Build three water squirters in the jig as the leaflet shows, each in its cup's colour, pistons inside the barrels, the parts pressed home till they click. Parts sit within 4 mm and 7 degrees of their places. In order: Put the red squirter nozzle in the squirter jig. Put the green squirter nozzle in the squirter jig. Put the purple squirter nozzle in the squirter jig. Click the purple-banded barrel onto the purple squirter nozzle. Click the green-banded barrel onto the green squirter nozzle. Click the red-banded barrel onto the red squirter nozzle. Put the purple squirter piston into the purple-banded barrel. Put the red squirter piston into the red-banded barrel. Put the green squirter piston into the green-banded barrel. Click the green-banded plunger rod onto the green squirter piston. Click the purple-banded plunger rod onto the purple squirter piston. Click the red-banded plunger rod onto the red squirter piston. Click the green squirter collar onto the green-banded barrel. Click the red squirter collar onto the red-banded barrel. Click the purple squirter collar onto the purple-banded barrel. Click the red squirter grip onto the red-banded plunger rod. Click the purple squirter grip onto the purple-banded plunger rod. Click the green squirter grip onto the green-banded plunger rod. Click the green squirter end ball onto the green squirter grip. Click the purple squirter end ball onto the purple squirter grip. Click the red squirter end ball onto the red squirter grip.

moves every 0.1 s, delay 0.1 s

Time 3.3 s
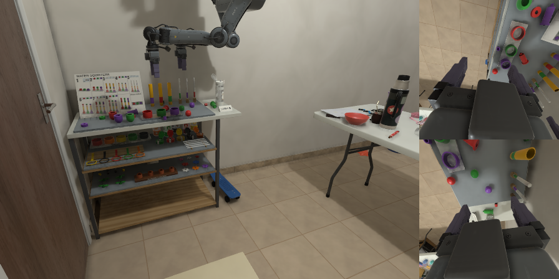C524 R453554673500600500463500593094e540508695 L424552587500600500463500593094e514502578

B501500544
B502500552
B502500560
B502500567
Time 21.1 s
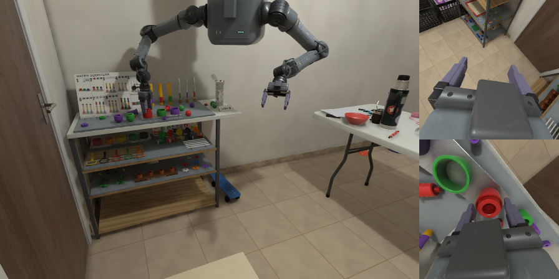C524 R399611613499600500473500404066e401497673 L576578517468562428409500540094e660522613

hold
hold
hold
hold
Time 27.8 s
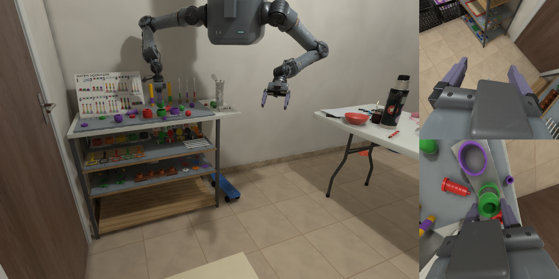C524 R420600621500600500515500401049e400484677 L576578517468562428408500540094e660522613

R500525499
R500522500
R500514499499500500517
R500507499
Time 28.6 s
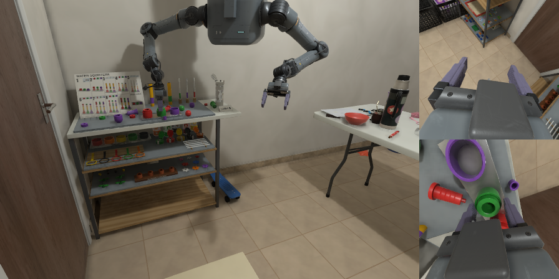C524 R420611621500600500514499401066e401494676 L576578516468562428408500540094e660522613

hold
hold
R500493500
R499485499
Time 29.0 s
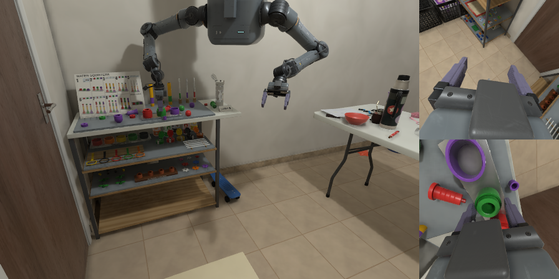C524 R420611621500600500514500401066e401494676 L576578517468562428409500540094e660522613

R491477496
R482474493501499500503
R467480487
R456489482
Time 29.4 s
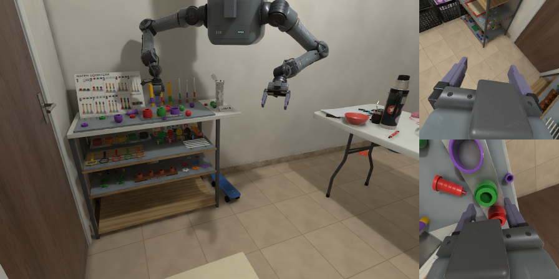C524 R416602619500600500515500401066e400487676 L576578517468562428409500540094e660522613

R451494480
R450496480
R450497480
R450497480
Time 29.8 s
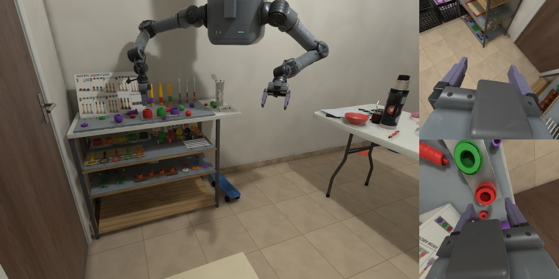C524 R398599611500600500515500401069e400491673 L576578517468562428409500540094e660522613

R450497480
R450497480
R451500481
R454505482
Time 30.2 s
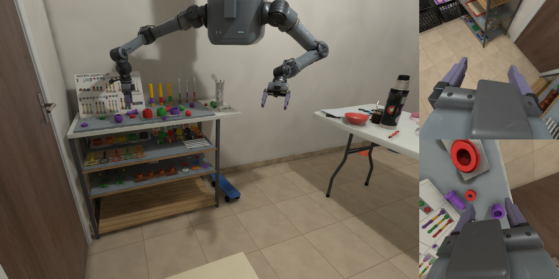C524 R374597600501600500515500401069e400501662 L576578517468562428408500540094e660522613

R466514487
R480520493
R491520498
R497515500
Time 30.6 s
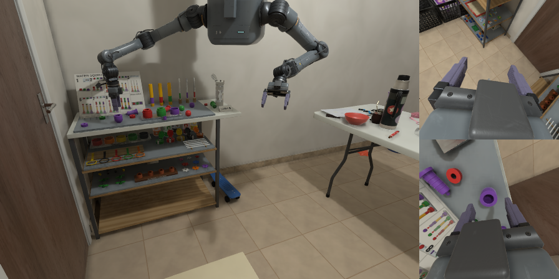C524 R360601594501600500515500401069e401507646 L576578516468562428408500540094e660522613

R499507500
hold
hold
hold
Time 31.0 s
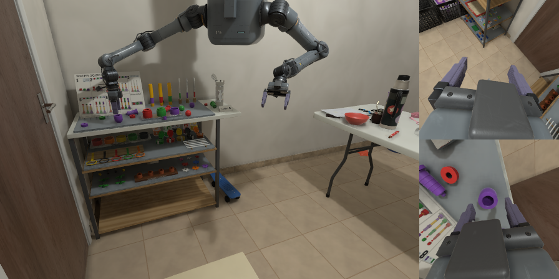C524 R358606593500600500515500401069e402509644 L576578517468562428408500540094e660522613

hold
R500504500
R500508501500501500500
R500514501
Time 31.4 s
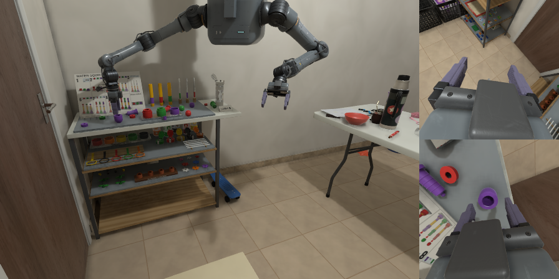C524 R358607594500600500515500401069e402509644 L576578517468562428409500540094e660522613

R500517500
R500514500
R500509500499500501460
R499505500500500501460
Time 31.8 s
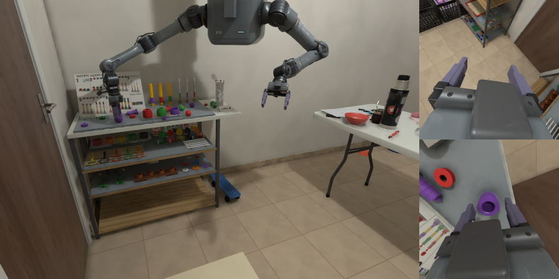C524 R358614594500600500514500401069e404512641 L576578516468562428408500540094e660522613

R500502501500500500460
hold
R500500500500500500460
R499500500500500500490
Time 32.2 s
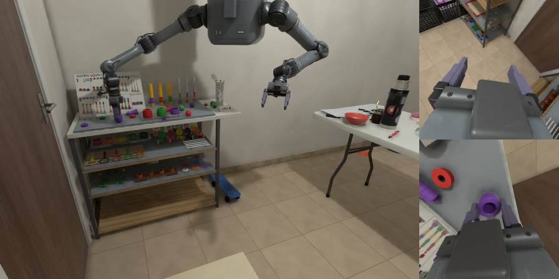C524 R358614594500600500514500401049e404512641 L576578517468562428408500540094e660522613

R500500500500500500490
R500500500500500500490
hold
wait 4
R500493500
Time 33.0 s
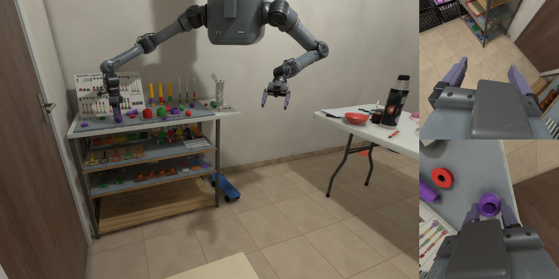C524 R358614594500600500514500401049e404512641 L576578517468562428409500540094e660522613

R501484500
R503472500
R508462500
R518458499
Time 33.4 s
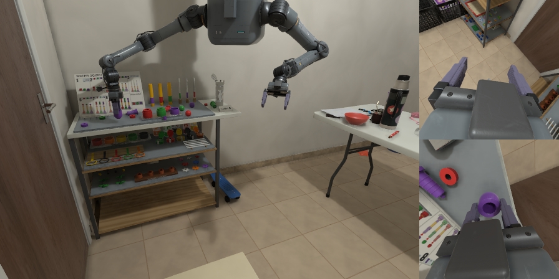C524 R359605594499600500514500401049e402509645 L576578517468562428409500540094e660522613

R529461498
R541473499e495478525
R549485501e497480522
R552494503e499486518
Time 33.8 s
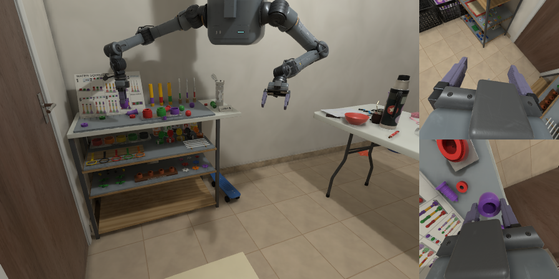C524 R374591594499600500515500401049e399500657 L576578517468562428409500540094e660522613

R553499505e501492517
R553500509e501492516
R551500513
R550500516
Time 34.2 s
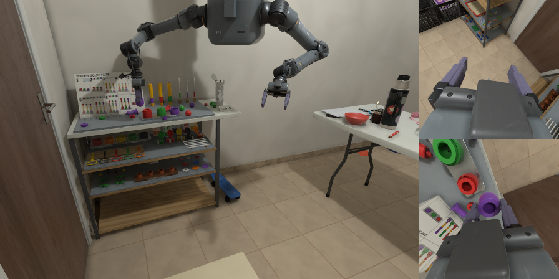C524 R397589598499600500514500401049e399495665 L576578517468562428408500540094e660522613

R548500519
R547499522
R545499525
R543500529
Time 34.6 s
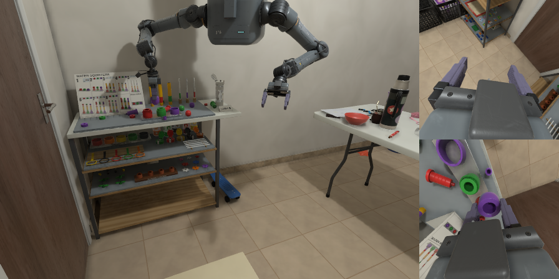C524 R418589608499600500514500401049e399490671 L576578517468562428409500540094e660522613

R542501531
R539504533
R535508532
R526515525
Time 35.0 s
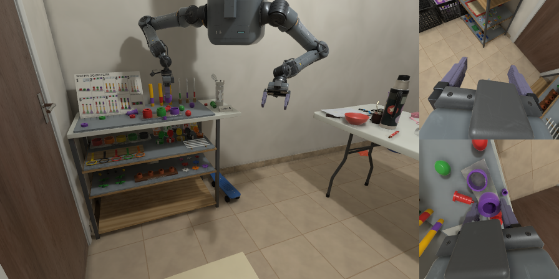C524 R435590623500600500514500401049e399484676 L576578517468562428409500540094e660522613

R515520516
R506517507
R502512502
R500507500
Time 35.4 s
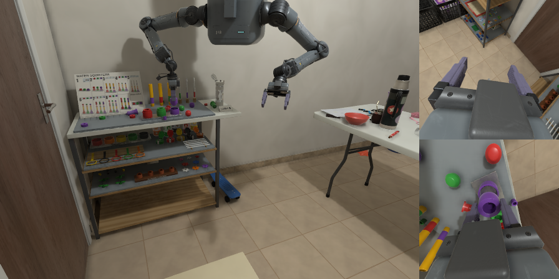C524 R441598629500600500514500401049e400485677 L576578517468562428409500540094e660522613

hold
hold
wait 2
R500505500
R500512500
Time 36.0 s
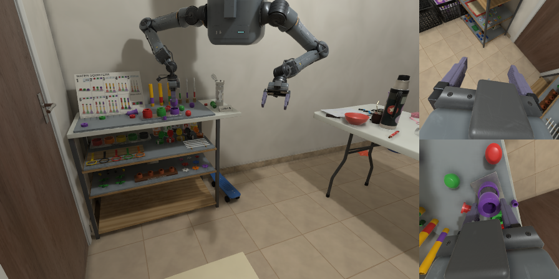C524 R441599629500600500514500401049e400487677 L576578517468562428408500540094e660522613

R500521500
R500525500
R501521500
R500514499500500501517
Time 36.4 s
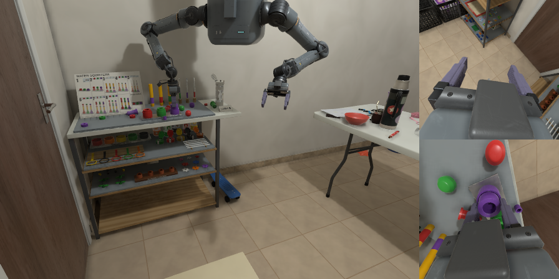C524 R441607629500600500514500401049e402493677 L576578517468562428408500540094e660522613

R499507500
R499503500
hold
hold
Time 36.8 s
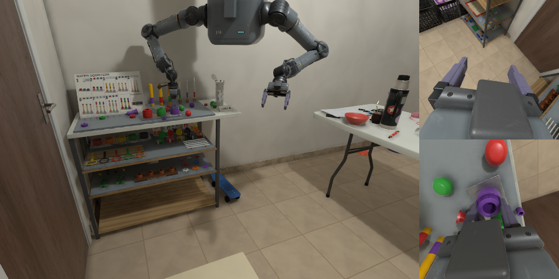C524 R441611629499600500515500401053e402496677 L576578517468562428408500540094e660522613

hold
hold
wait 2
R500494500
R500487499
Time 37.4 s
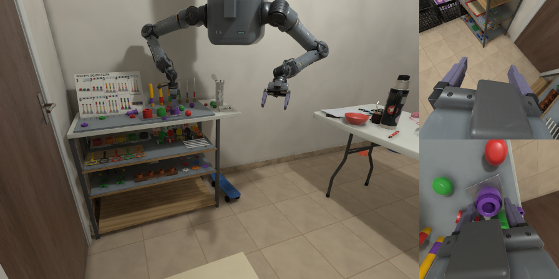C524 R441611629499600500514500401066e402496677 L576578517468562428408500540094e660522613

R498480494500498500500
R495475487500495500500
R489478475500488499500
R482485465500482499500
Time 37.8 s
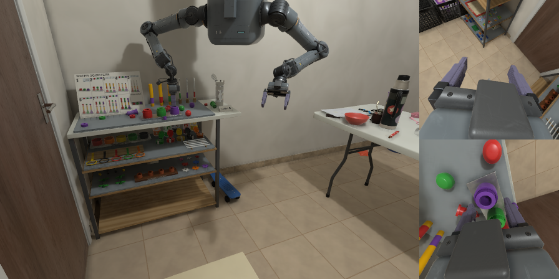C524 R440603626499600500518500402066e401492676 L576578517468562428409500540094e660522613

R478490460500478500500
R474493460500477500500
R469494463500477500500
R465494468500476500500
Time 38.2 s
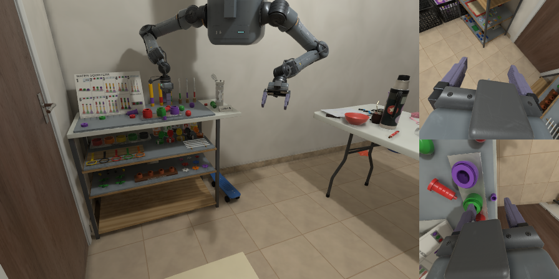C524 R431598609500600500548500412066e401498670 L576578517469562428408500540094e660522613

R461495473500476500500
R458495477500477501500
R456495483500477501500
R455495488500477500500
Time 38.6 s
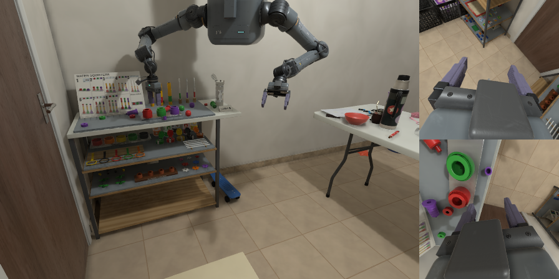C524 R414595596500600500576500435066e400501663 L576578517468562428408500540094e660522613

R456495493500481500500
R461495496499486500500
R472497498499492500500
R483499500500497501500
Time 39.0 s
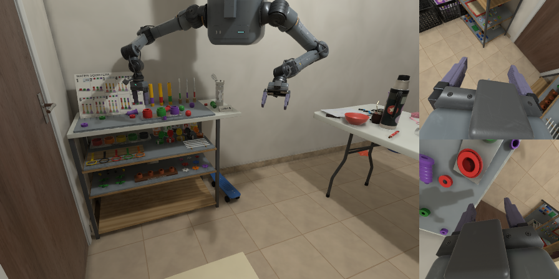C524 R398593592501600500591499458066e399500660 L576578517468562428409500540094e660522613

R492500500500499501500
hold
hold
hold
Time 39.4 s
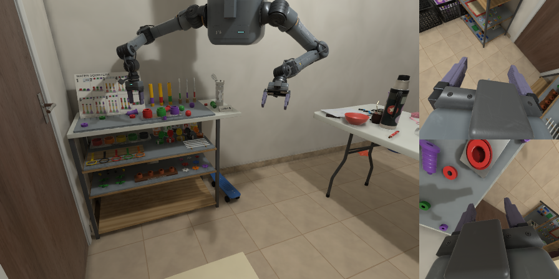C524 R391593591500600499593500463066e399499660 L576578517468562428409500540094e660522613

B500501497
B502504490
B504508480
B505512470
B507515460
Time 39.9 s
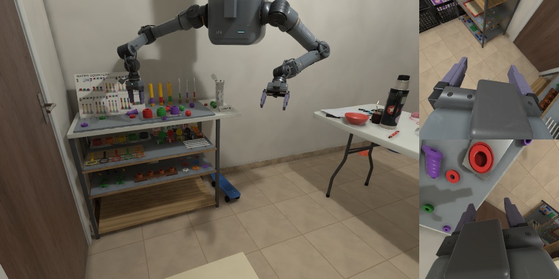C524 R391593594500600499591500460066e401499663 L573578514466562429410500543094e661522607

B509519451
B510522443
B511524436
B513526431
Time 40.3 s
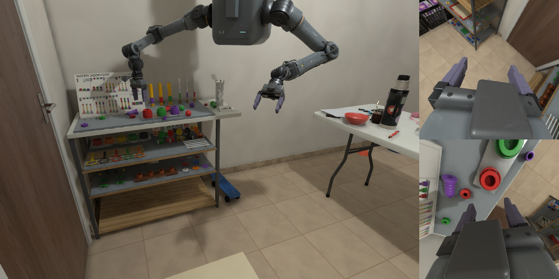C524 R393593610500600499584500446066e413499676 L561578503456562435417500556094e661522583

B514528427
B514529424
B514529423
B515529423
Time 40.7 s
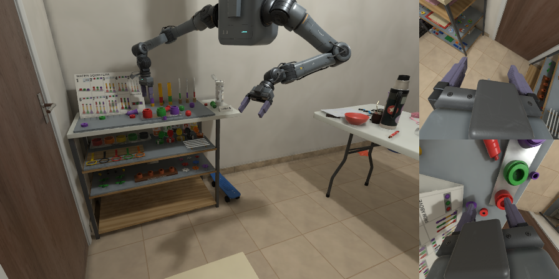C524 R400593632500600499570500429066e434499692 L540578491443562446432500573094e656522546

B515529424
B514528427
B512526432
B511523438
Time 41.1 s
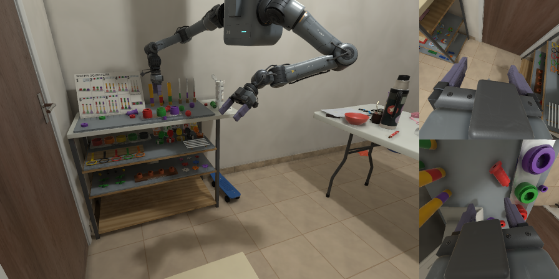C524 R412593653500600499552500414066e460499704 L515578483432562461451500587094e641522510

B510521445
B509518452
B507514461
B505511471
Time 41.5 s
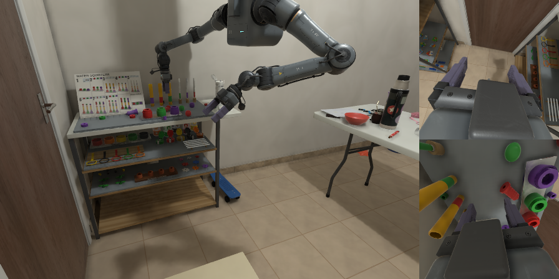C524 R424593667499600499536499407066e480499709 L496578481426562474467500594094e624522486

B503507482
B501503492
hold
hold
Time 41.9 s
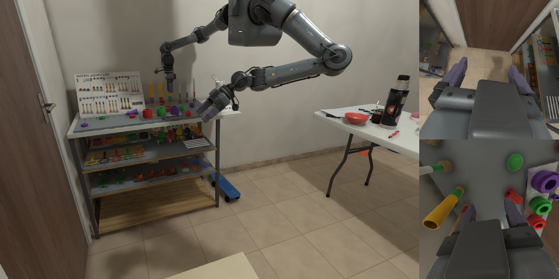C524 R429593672499600499530499405066e487499709 L489578482425562479473500596094e617522478

hold
hold
R500494500500500500481
R499486501500498500500
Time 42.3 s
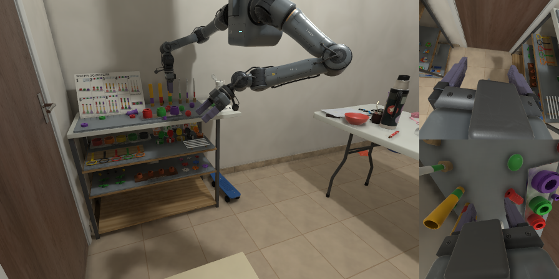C524 R429593672500600499530500405066e487499709 L490578482425562479473500596094e617522478

R495475502500494500500
R490467504500489500500e494484502
R479468508500485500500e487482498
R469473512500482499500e479486491
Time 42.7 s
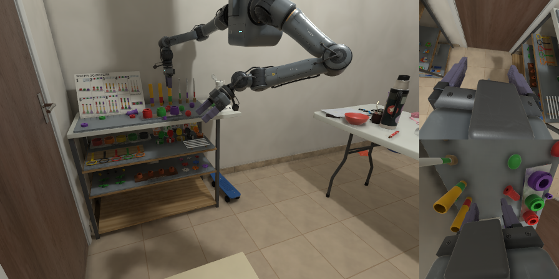C524 R427583673499600499539500408047e486495710 L490578482425562479473500596094e617522478

R462479514500481499500e475489486
R458483515500480500500e471491482
R456485516501480500500e469489478
R457486516501481500500e469488475
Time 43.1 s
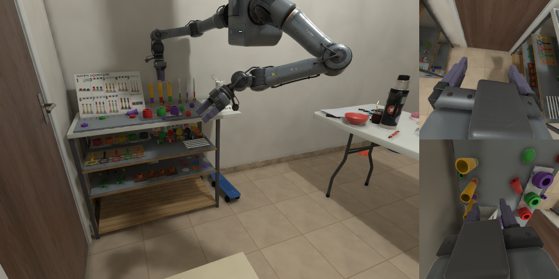C524 R411573678500600499564499423047e476489705 L490578482425562479473500596094e617522478

R462490515500483500500e471487474
R469498512500487500500e475488474
R479509508501492501500e481494480
R489517504501496501500e489500487
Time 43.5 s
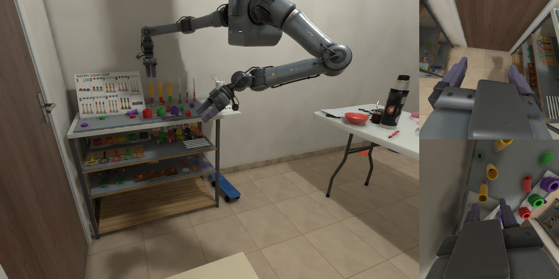C524 R394569684501600499581499441047e463484692 L489578482425562479473500596094e617522478

R496517502e494503492
R499513501500499500500e499503496
R500507501
hold
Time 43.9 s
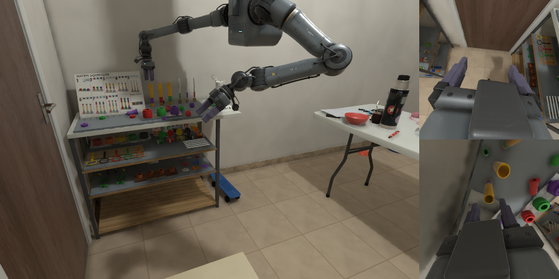C524 R391575685500600500583500445047e460484688 L490578482425562479473500596094e617522478

hold
hold
hold
R501505500
R501510500
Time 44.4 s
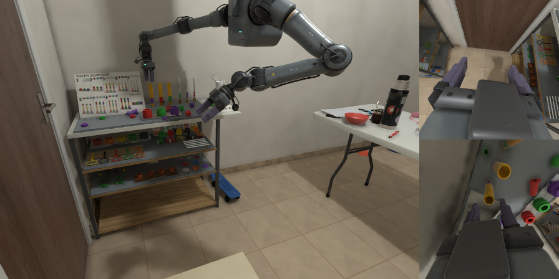C524 R391576685500600500583500445047e460484688 L490578482425562479473500596094e617522478

R501518499500501501500
R501524499
R501528500
R500526500
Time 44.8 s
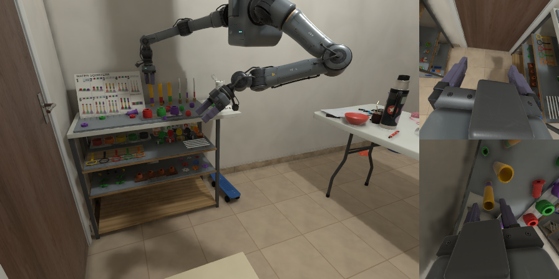C524 R391583685500600500583500444047e460488687 L490578482425562479473500596094e617522478

R500519500
R500511500500500500460
R500506501500500500460
R499503500500500500460
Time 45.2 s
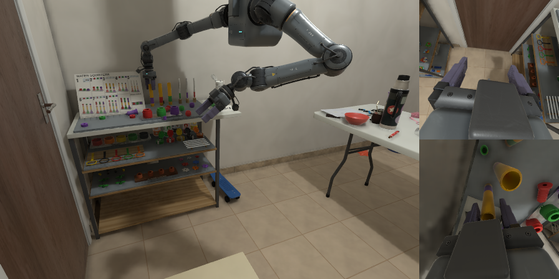C524 R391592685500600500583500444047e459493683 L490578482425562479473500596094e617522478

R500501500
hold
R500500500500500500463
hold
